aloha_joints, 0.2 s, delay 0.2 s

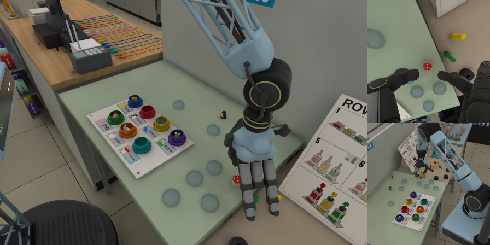R joints 5 50 -30 96 33 43 54, 693 -314 57, -1 -1 -100, -25 -97 1, 41, tips 0 -33 158, 30 122 159, 0 31 160, -30 123 159. Torso joints 530. Base. Camera 381 -567 548, 35 67 -65, 90 -44 2
[0.096, 0.867, -0.517, 1.676, 0.570, 0.755, 0.936, 0.27, 0.000, -0.033, 0.158, 0.030, 0.122, 0.159, 0.000, 0.031, 0.160, -0.030, 0.123, 0.159, 0.530, 0.000, 0.000, 0.000]

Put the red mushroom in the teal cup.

[0.101, 0.887, -0.503, 1.681, 0.583, 0.729, 0.930, 0.20, 0.000, -0.026, 0.158, 0.030, 0.126, 0.156, 0.000, 0.026, 0.160, -0.030, 0.125, 0.156, 0.530, 0.000, 0.000, 0.000]
